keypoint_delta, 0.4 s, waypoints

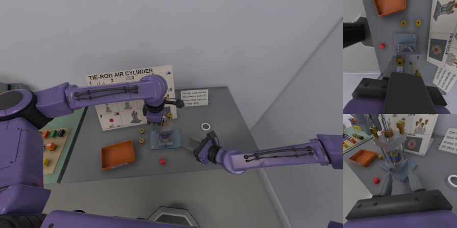R 74 584 299, -68 45 58, 65 -1 76, 44. L -57 504 338, 0 100 0, 12 0 99, 22. Base. Head 6 51. Camera 681, 0 78 62, 100 0 0

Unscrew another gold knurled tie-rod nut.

R500500500 L500500499487500477513500523 B500500500
